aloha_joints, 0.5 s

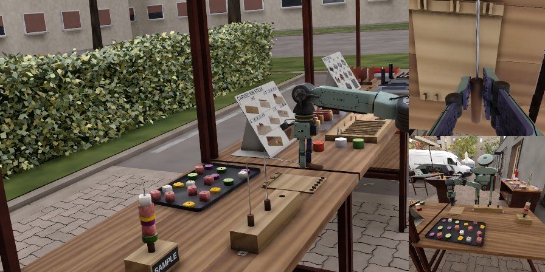R joints 57 107 -92 60 -72 96 -5, 808 -265 893, 2 4 -100, 17 -99 -4, 17. Torso joints 561. Base. Camera 71 1264 1437, 59 -77 -24, -80 -59 -9
[0.989, 1.871, -1.602, 1.049, -1.251, 1.667, -0.089, 0.14, 0.561, 0.000, 0.000, 0.000]

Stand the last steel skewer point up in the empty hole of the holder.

[1.245, 1.843, -1.371, 1.451, -1.168, 1.411, -0.039, 0.00, 0.561, 0.000, 0.000, 0.000]
